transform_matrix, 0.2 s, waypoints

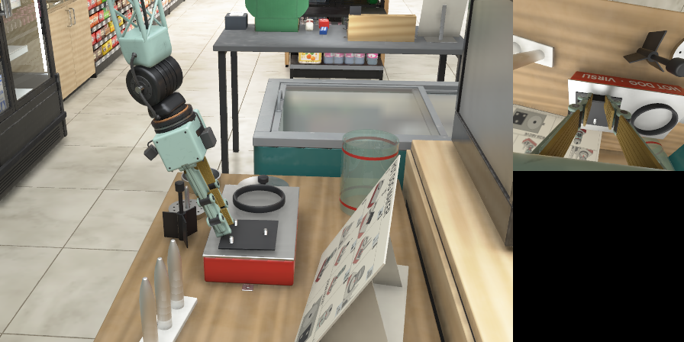R 366 -589 106, 0 -37 -93, 100 -1 0, 31. Camera -834 -767 774, 91 8 -41, 8 -100 -1
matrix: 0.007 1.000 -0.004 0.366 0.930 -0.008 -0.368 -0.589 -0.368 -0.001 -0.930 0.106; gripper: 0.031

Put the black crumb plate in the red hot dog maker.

matrix: 0.002 1.000 0.005 0.366 0.929 0.000 -0.370 -0.589 -0.370 0.005 -0.929 0.104; gripper: 0.000
